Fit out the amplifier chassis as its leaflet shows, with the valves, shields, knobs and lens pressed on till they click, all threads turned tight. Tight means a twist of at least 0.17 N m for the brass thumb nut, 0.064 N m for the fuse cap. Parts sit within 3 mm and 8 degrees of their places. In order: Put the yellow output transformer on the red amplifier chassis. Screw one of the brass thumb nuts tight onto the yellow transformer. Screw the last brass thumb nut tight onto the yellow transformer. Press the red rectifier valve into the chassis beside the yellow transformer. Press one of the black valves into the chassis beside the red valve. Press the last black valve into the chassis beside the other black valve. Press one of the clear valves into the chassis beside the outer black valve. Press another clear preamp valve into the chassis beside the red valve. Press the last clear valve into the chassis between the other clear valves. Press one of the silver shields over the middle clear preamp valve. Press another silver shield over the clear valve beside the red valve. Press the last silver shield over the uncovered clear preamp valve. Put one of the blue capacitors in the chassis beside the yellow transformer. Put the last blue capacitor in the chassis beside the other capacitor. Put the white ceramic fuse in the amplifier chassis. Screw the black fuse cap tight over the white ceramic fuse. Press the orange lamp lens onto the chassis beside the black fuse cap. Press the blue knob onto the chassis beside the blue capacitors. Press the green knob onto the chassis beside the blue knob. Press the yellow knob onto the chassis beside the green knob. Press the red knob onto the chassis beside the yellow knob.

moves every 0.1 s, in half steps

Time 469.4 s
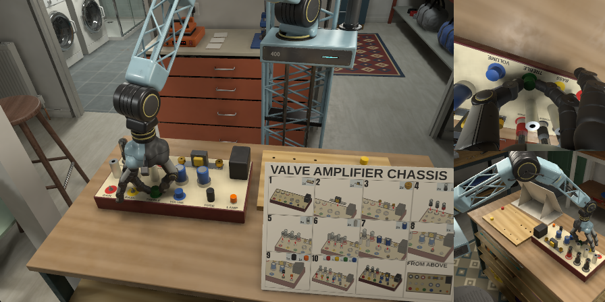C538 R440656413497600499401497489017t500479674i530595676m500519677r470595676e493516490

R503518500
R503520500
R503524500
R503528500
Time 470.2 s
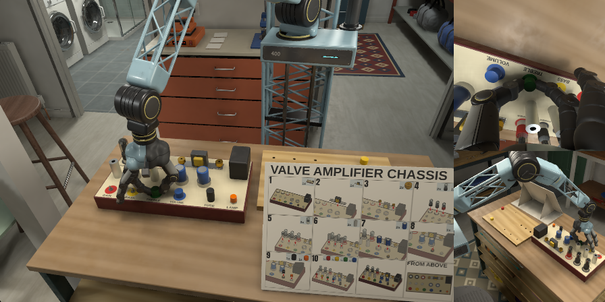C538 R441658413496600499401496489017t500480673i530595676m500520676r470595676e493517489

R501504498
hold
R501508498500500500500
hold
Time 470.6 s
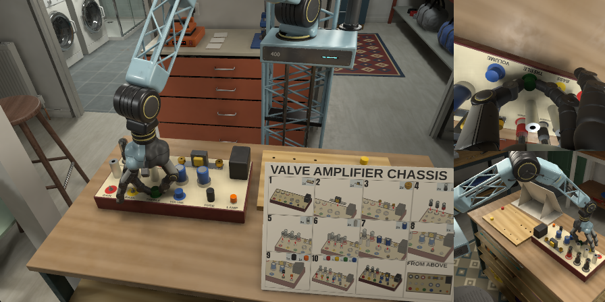C538 R440657413497600499401497489017t500479674i530595676m500520677r470595676e494516490

hold
hold
R503504500t500516494m500473488
R503502500t500502500m500497500
R503500500t500499500m500500501
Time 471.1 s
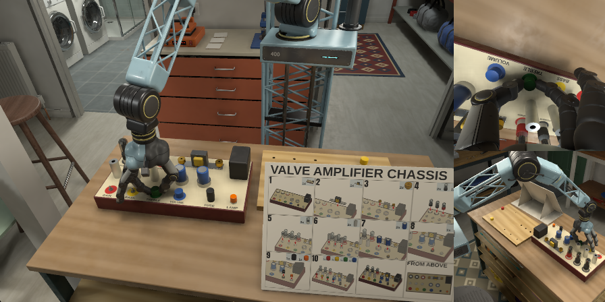C538 R440657413497600499401497489020t500478674i530595676m500521678r470595676e494516490

Rm500500499
R501500498t500500499m500500499
R501498498t500499499
R503482500t500496500m500503500
R504464501t500489501i500514493m500510500r500515492
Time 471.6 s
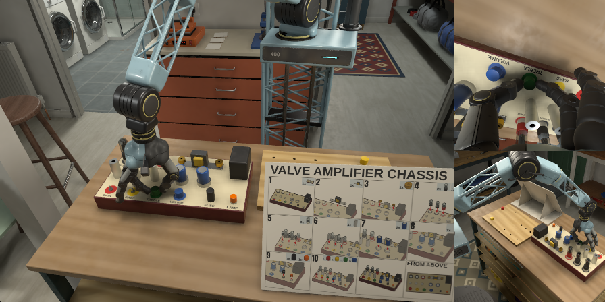C538 R440655413497600499401497489024t500476674i530595676m500523678r470595676e494515490

R514438501t500487501i500520489m500512500r500517491
R529424505t500491501i500519488m500508500r500520487
R557422512t500496501i500515489r500514490
R580434518501498498500i500511492r500512491
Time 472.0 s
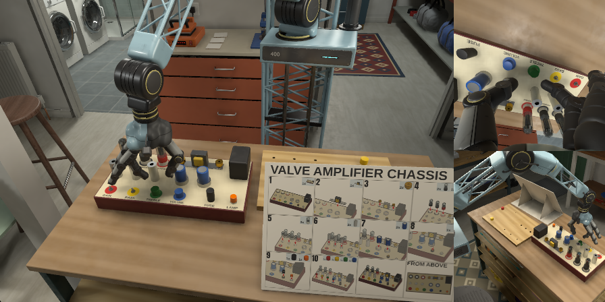C538 R446640415497600499401496489046t500465675i530617663m500534678r470616664e500503495

R599456520t500499501i500507494r500508494e529444534
R607474524i500504497e530450529
R610490526503498500500e533456523
R612498526r500501499
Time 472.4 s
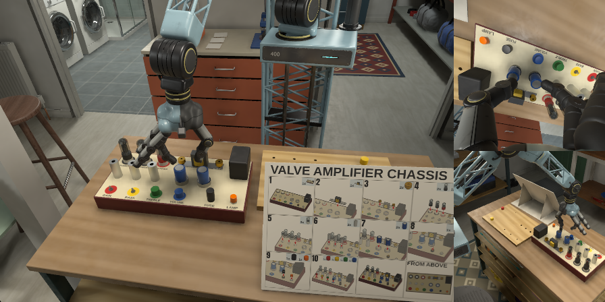C538 R468633420497600499401497488047t500464676i530625657m500534678r470623659e512490499

R612506526r500502498
R611508525501498498500
R611510525
R611510525500498500500r500503497
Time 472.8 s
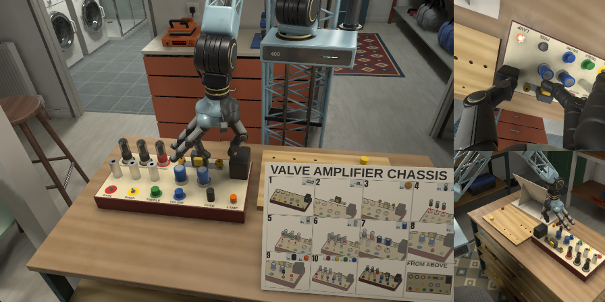C538 R491634425497600499401497487047t500464676i530625657m500534678r470622659e524483501

R612510526
R612508526e529478515
R612510526501498498500e527482514
R611512525e528484512
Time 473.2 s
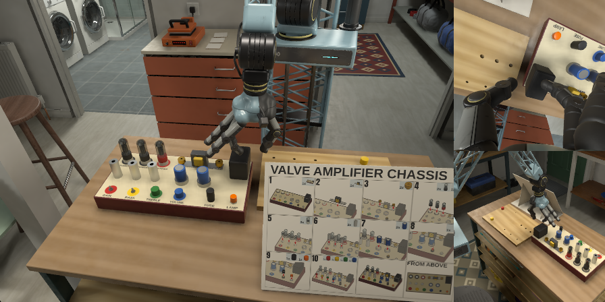C538 R514636431496600499401496486047t500464676i530625657m500534678r470622659e535478502

R612512526e532484511
R612510526502498501500e532484511
R611510525e534484509
R611510525501498498500e535486510
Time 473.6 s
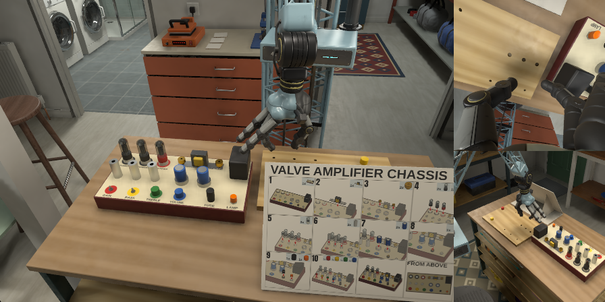C538 R538637436496600499401496484047t500464676i530625657m500534678r470622659e547475502

R612510523501498498500e535488510
R612510526
R611510525500498500500
R611510525
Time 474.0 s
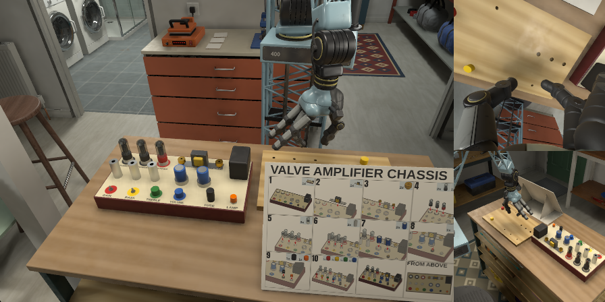C538 R561639441496600499401496483047t500464676i530625657m500534678r470622659e560473502

R611512525501498498500
R611512525
R611516525500498500500
R608522525500498500500e537500502
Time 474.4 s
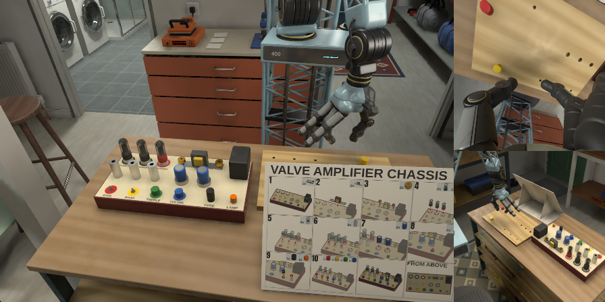C538 R585641447496600499402496482047t500464676i530625657m500534678r470622659e574473501

R601538521
R589554517501498498500
R562568511
R532572505
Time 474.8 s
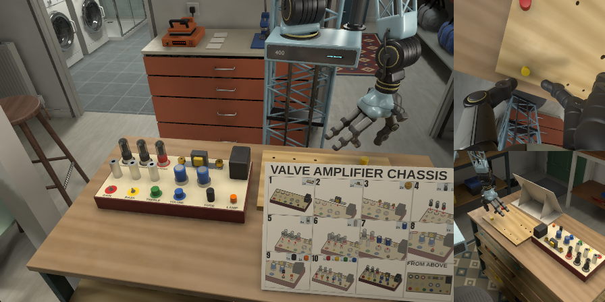C538 R605651452495600500402495481047t500464676i530625657m500534678r470622659e585479495

R503562500
R500542497
R504522498
R504510498
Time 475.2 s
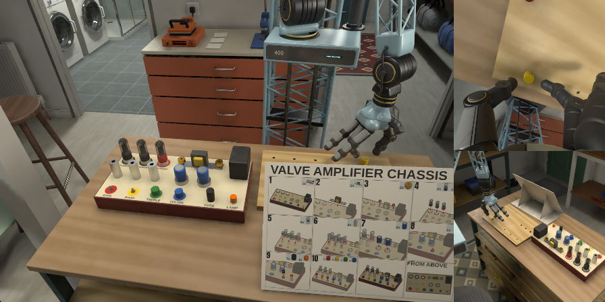C538 R606660452496600500402496481047t500464676i530625657m500534678r470622659e589485489

hold
R500504497
hold
hold
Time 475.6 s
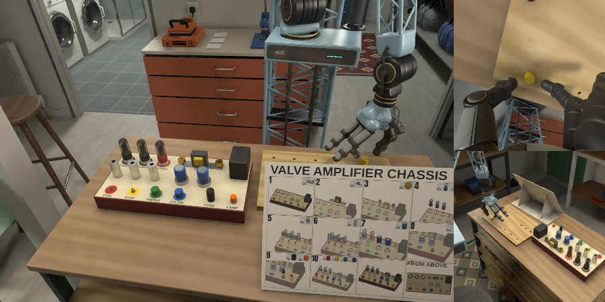C538 R606660452496600500402496481047t500464676i530625657m500534678r470622659e589485489

hold
hold
hold
hold
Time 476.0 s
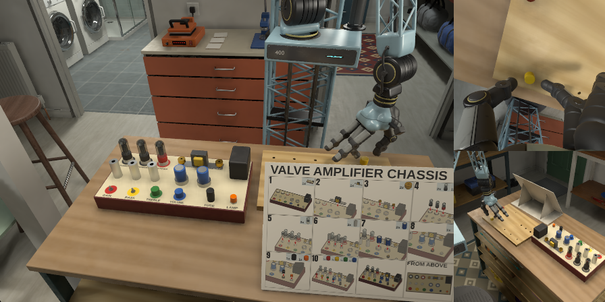C538 R606660452496600500402496481047t500464676i530625657m500534678r470622659e589485489

R500504497
R498504496
hold
R497504498
hold
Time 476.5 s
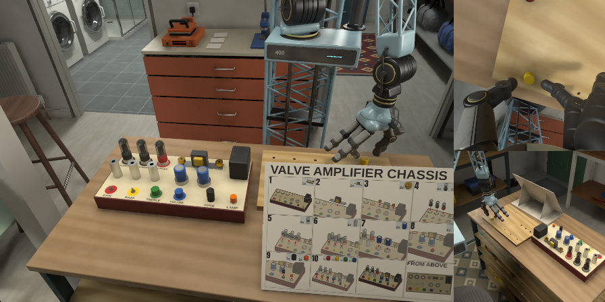C538 R606660452496600500402496481047t500464676i530625657m500534678r470622659e588485488

hold
R500516497
R500528497
R500532497
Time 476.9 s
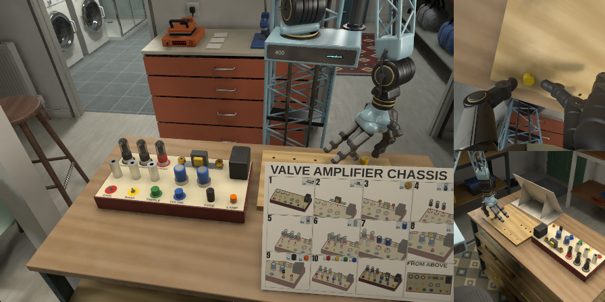C538 R605663452496600500402496481047t500464676i530625657m500534678r470622659e589487487

R501524498
R501514498
hold
hold
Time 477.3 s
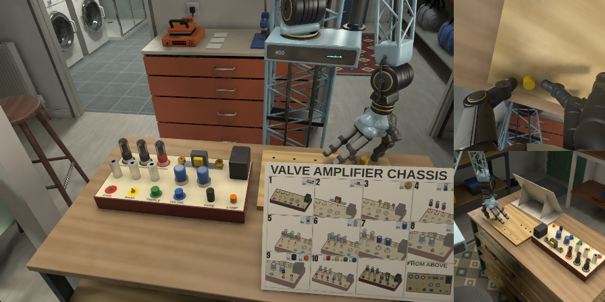C538 R605666452496600500402496481047t500464676i530625657m500534678r470622659e591489485

hold
R501504496t500504500m500497500r500502498
Rt500507500m500494500
Rt500510500m500491500
R501504498t500511500m500489500r500503497
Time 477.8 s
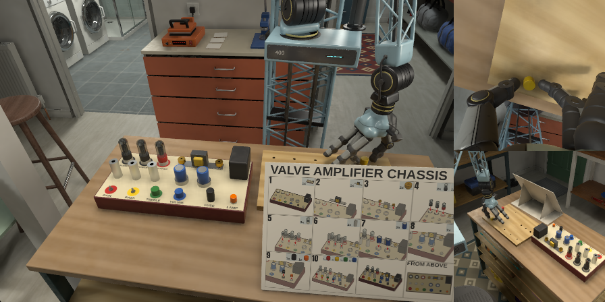C538 R606666452496600500402496481032t500471676i530625657m500527678r470621660e591489485

Rt500512500m500489500
Rt500504499m500495499r500503497
Rt500514495i500497503m500480492r500501499
Rt500524489i500494505m500464481r500498502
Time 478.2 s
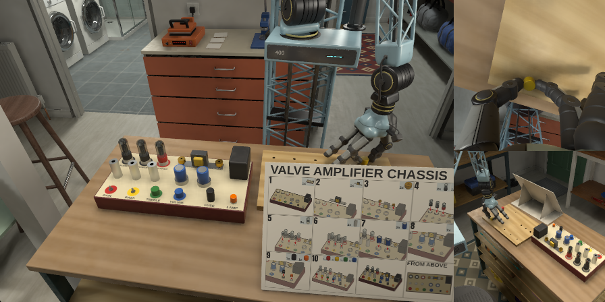C538 R606666452496600500402496481019t500478675i530623659m500520677r470620662e591489485

Rt500530485i500492507m500457475r500494504
R500502497t500528487i500492506m500460478r500493506
Rt500523490i500492506m500466483r500492506
R500500497t500517494i500492506m500473489r500492505
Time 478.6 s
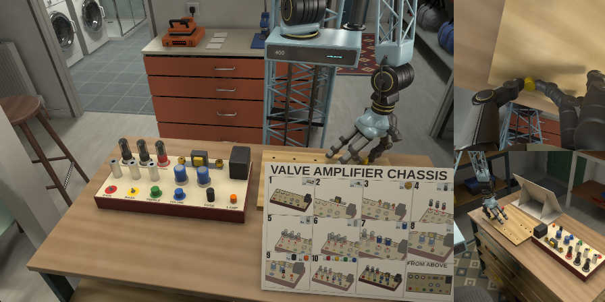C538 R606666452496600500402496481018t500479675i530613666m500520677r470611668e591489485

R500484497t500513495i500492505m500479492r500492505
R497464498i500492505
R488440496i500495503r500493504
R475424493i500495503e459438564
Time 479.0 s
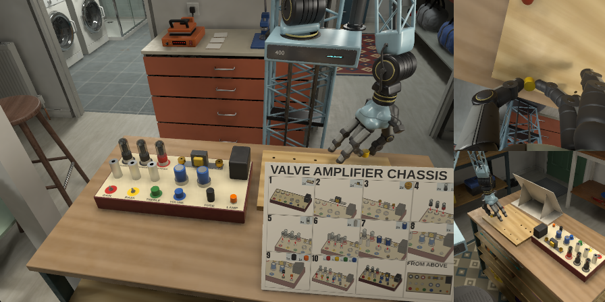C538 R604656451496600499402496481018t500478675i530605672m500520677r470602673e588484490

R453420488500500500500t500515494m500476490r500496502e442438566
R433426485t500518493m500472488r500498501e436444564
R415440481t500521491m500467484r500498501e435454556
R407454479t500524489i500499500m500463481e437464547
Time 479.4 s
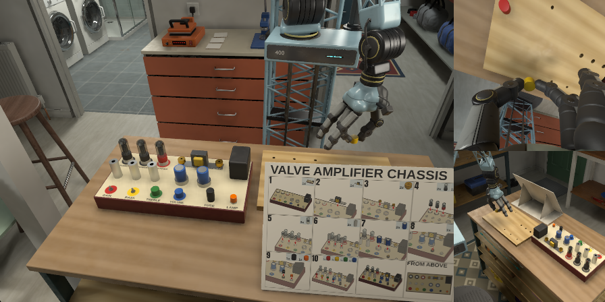C538 R589641448496600499402496481018t500479675i530601674m500520677r470599675e574474500

R399468476m500464482r500498501e442474538
R398478475t500518492i500496502m500472487r500497501e447480532
R395488475t500515495i500495502m500477491r500497501e449486526
R393494476t500513495m500480492e451490520
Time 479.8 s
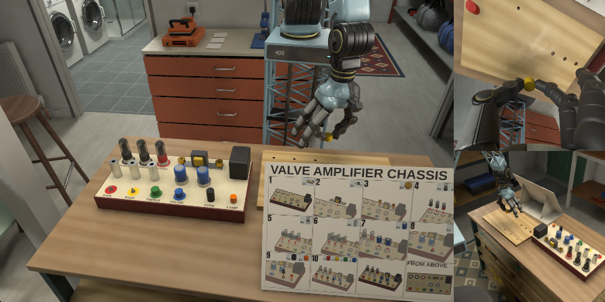C538 R567636444496600499402496481018t500478675i530597676m500520677r470596676e561471504

R393498476t500515495m500477491r500498501e451494517
R393500476t500518493i500498501m500472488
R393502476t500517493i500498501m500474488r500498501
R396502476t500514495i500498501m500478491
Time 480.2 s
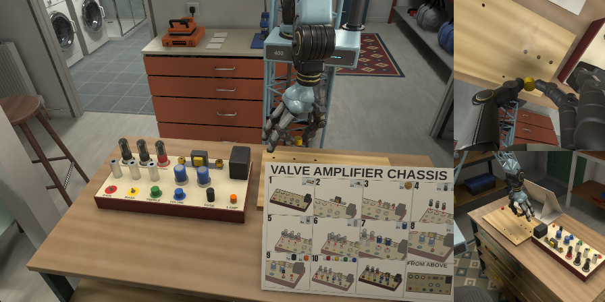C538 R544635439497600499402497481018t500478675i530594677m500520677r470594677e549473504

R399500476t500513495i500499500m500480492r500499500
R401500477r500500499
R405500478500500503500i500501499
R409498479e437512509
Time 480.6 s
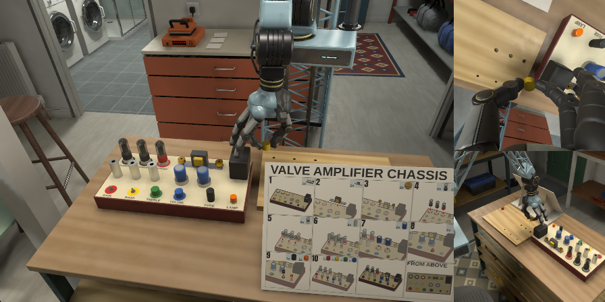C538 R520635435497600500402497481018t500478675i530594677m500520677r470593676e540475504

R409496479t500514495m500478491r500501500e430516508
R398500477t500517493m500474488e427520505
R389506475t500513495i500499501m500480492r500499501
R390506474r500499500
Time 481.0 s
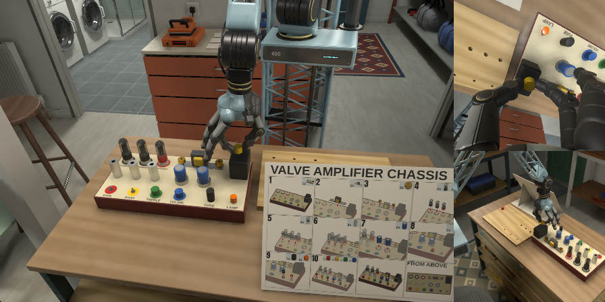C538 R499635431496600499402496481018t500478675i530594677m500520677r470594677e528479504

R393504476i500500501
R401498477r500501500
R399500479t500514495i500500499m500478491
R393502476t500513495i500501499m500480492
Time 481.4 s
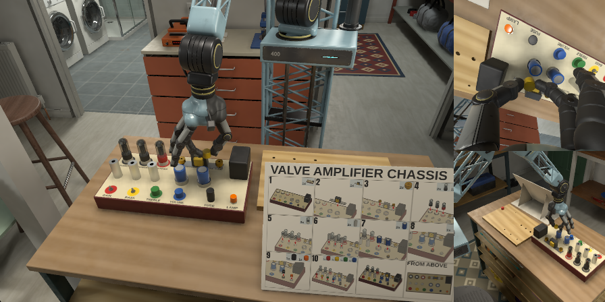C538 R476634426496600500402496481018t500478675i530593677m500520677r470595677e517485502

R393502476i500501499e423544503
R396502476e422546504
R395502478t500514495m500478491e426550503
R395502478e429554499
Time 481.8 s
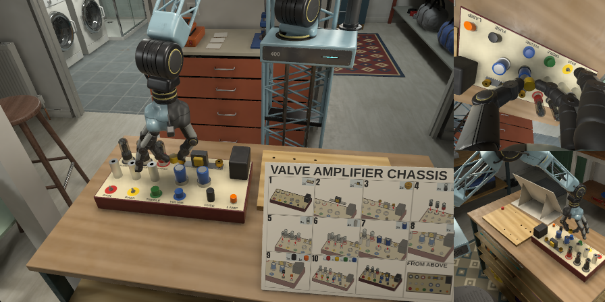C538 R453634422497600499402497481018t500478675i530595676m500520677r470594677e505493501

R398506477t500513495m500480492e430560498
R399512479t500516494m500476490e430566495
R402526478t500519492m500472487e429576489
R409540479t500518493i500499500m500473488r500499500e430584488
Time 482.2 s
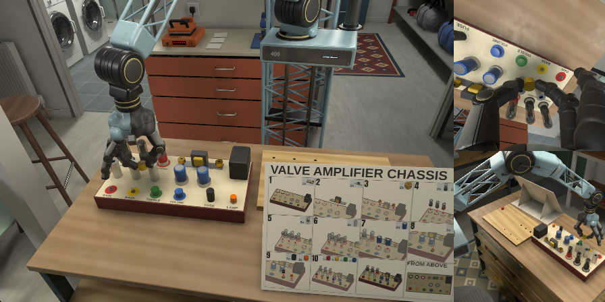C538 R431637417497600499402497481018t500479675i530595676m500520677r470594677e494505499

R431558484m500472487e439584487
R458564489t500521491m500468484e450574489
R481552495t500524489i500501500m500464481r500501499
R497534498t500526488m500461479
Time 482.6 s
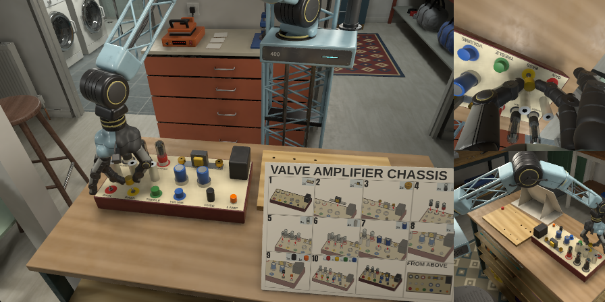C538 R422649416497600499402497481017t500479675i530595676m500519677r470594676e487518495

R503520500
R504512498t500520491i500496502m500469485r500497501
R503506500t500515494i500494502m500477490r500495502
Rt500512496i500497501m500481493r500497502
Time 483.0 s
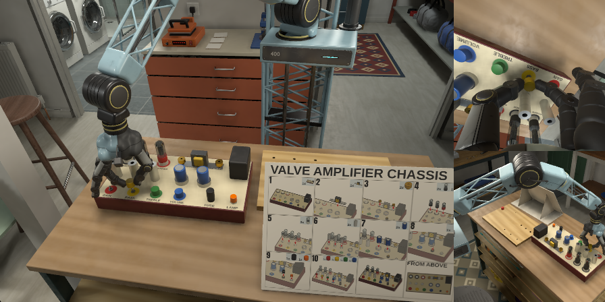C538 R423651416496600499402496481018t500479675i530590678m500520677r470591677e486519494

Ri500501500m500480492r500501500
Ri500503499
hold
Ri500502499r500502499
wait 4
R504500501
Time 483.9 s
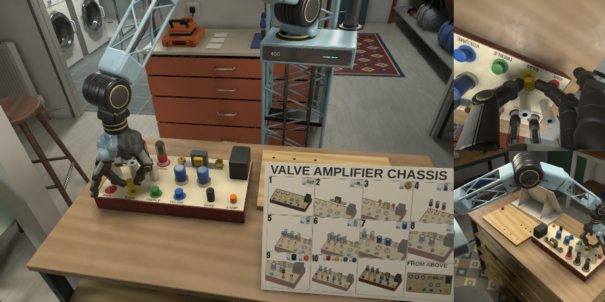C538 R423651416496600499402496481018t500478675i530594677m500520677r470594677e486519494

hold
hold
hold
R504504498
R504506498502500501500
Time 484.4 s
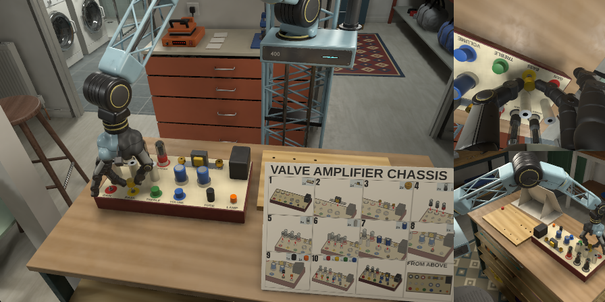C538 R423651416496600499402496481018t500478675i530594677m500520677r470594677e487519495

R504510498500500503500m500481493r500501500
R501514498
R503514500
R503512500
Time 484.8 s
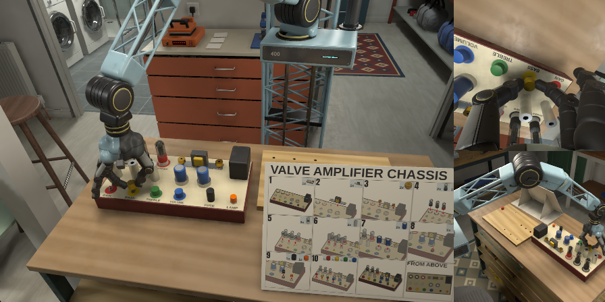C538 R423653416495600499402495481018t500478675i530594677m500520677r470595676e487520494

R503512500
R503512500
R503516500t500513495m500479491
R503520500t500516494m500475489
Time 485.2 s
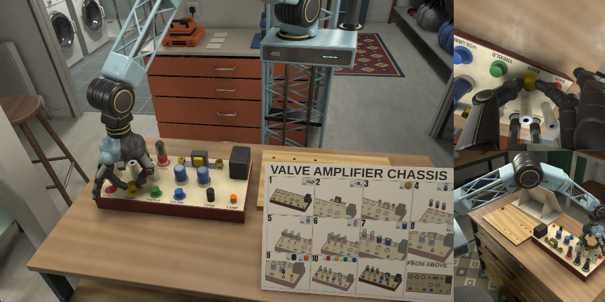C538 R423654416495600499402495481018t500478675i530594677m500520677r470595676e487520493

R503522500t500520492m500471487
R503524500t500524489m500466483
R501528498t500528487m500462480
R500532500t500531484m500458476
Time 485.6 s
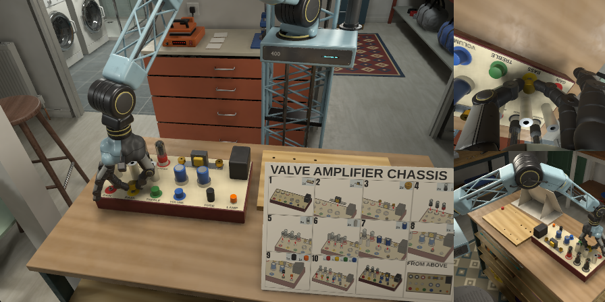C538 R423656416495600499402494481000t500486672i530594677m500508672r470595676e487521493

R503524500t500521489m500471483r500499500
R509524502t500509497i500493503m500480491r500494502
R507528501t500504499i500491503m500487495r500492503
R506532502t500488507i500524486m500512507r500525486
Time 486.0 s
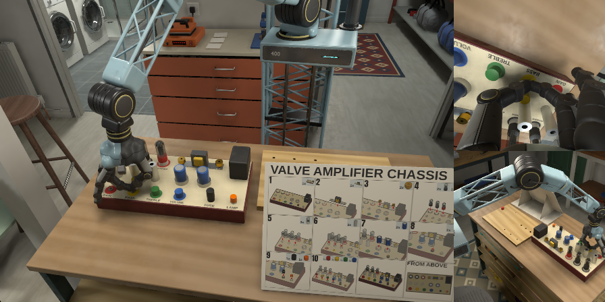C538 R423657415494600498402494481000t500493669i530589679m500507672r470590678e486522492

R506536502t500490506i500535479m500507505r500534480
R505538504t500492505i500526485m500504503r500524485
R501504498t500496503i500506496m500497500r500505496
R502504501t500497502i500495503m500495499r500497502
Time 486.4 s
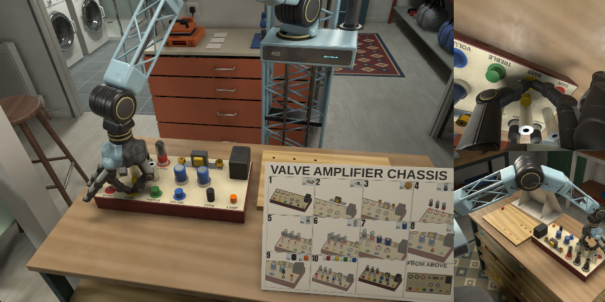C538 R423658415495600499402495481002t500488672i530620661m500513676r470619662e486523492

Rt500499501i500496503m500494498r500493505
Rt500502500i500493505m500494498r500492506
Rt500503500i500492505m500493498r500492505
Ri500492505m500491497r500493504
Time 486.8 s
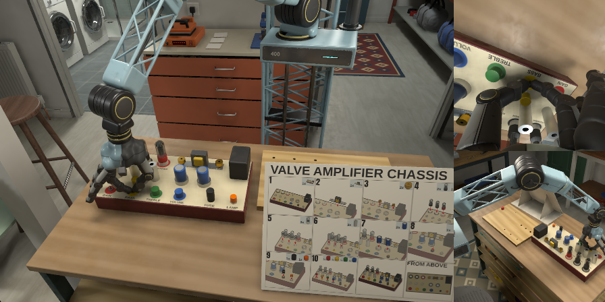C538 R423658415495600499402495481001t500488673i530611668m500512676r470610668e486523492

Rm500492497r500496502
R503504502t500501500i500502499m500497499r500502499
R502500504t500499500i500505497m500501500r500505498
R502488504502500501500r500504498
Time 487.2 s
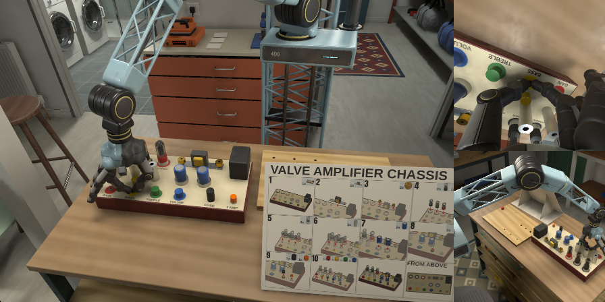C538 R423657416495600499402495481003t500488673i530611668m500514677r470611668e486522492

R502474507504502501500t500498500m500501500
R503472505512508502500
R505484504522514505500t500493501i500505496m500505500r500506496
R503494502529518505500t500488502i500509493m500510501r500509493
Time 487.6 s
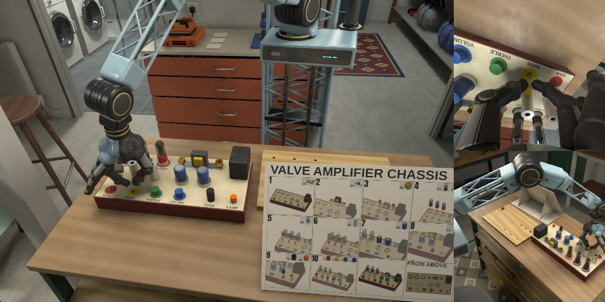C538 R423653417494599510401495487009t500484674i530614665m500516677r470615665e490522489

R503494502533520503500t500485502i500510493m500513501r500510492
R502494507534520502500t500488502i500507494m500510501r500505496
R503498510534520502500i500504497m500506501r500505496
R503500510532518502500i500502498r500505496
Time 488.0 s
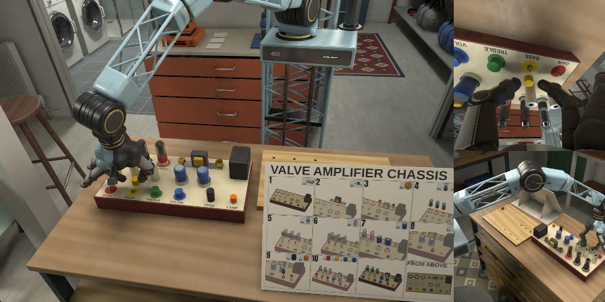C538 R423651420496594533400495501034t500471676i530624658m500528678r470622660e493534479

R503500512527516501500t500498500i500501499
R503502518517510501500m500501500
R503504522i500503497r500502498
R503500518i500503497r500501499
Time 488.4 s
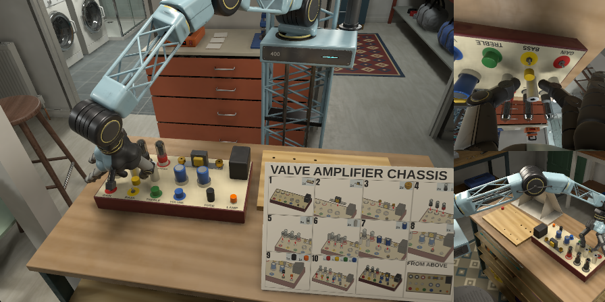C538 R423651424498590543400495506036t500469676i530620661m500529678r470624657e494541476

R504500511
R502502504
Ri500503497
hold
Ri500503497
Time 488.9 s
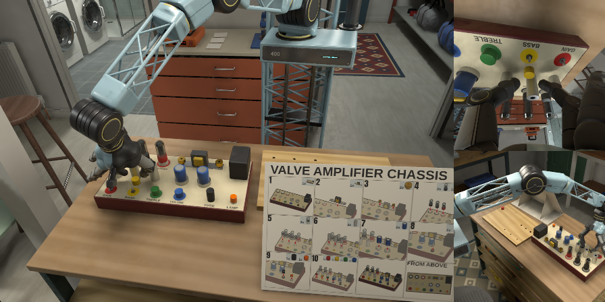C538 R423651425498590543400495506036t500469676i530618663m500529678r470624657e494540476

Ri500503497
Ri500503497
hold
Ri500505496
Rt500501500i500509492m500498500
R503506500t500502500i500508493m500497499
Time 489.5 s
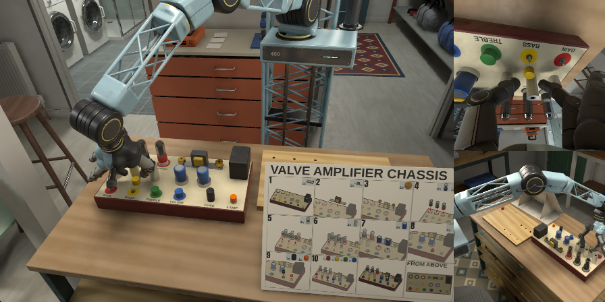C538 R423651425498590543400495506036t500469676i530619662m500528678r470624657e494540476

R503510500t500506498i500504497m500490497r500496503
R503512500t500501500i500505496m500499500r500500499
R503512500t500503499i500503497m500495499r500499501
R503512500t500499501i500502498m500504501r500503498
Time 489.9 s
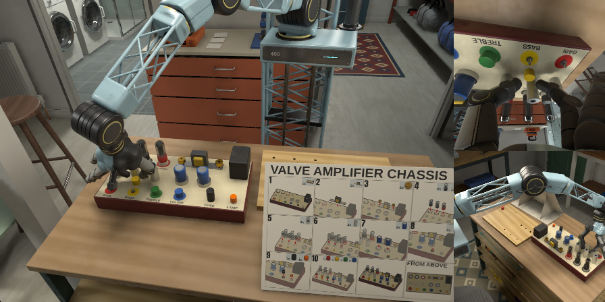C538 R423653425498590543400495506027t500472675i530623659m500523677r470623658e494541476

R503512500i500503497m500503501
R500512500
R502512501
R503512500
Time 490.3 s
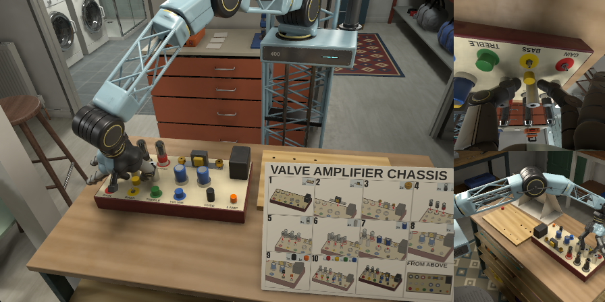C538 R423655425498590543400495506031t500472676i530622659m500526678r470625657e493543476

R503512500
R503512500500502500500
R502512501
hold
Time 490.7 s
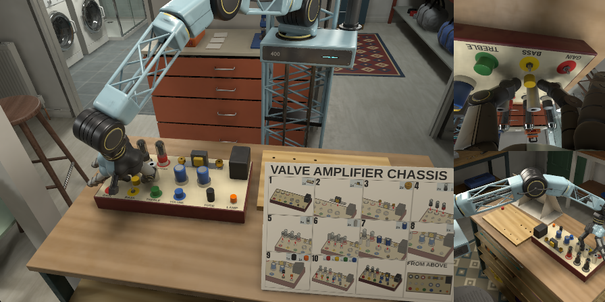C538 R423657425498590543400495507031t500472676i530622659m500526678r470625657e493544475

R503502500
hold
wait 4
Rt500502500i500503498m500497500
Rt500505500m500495500
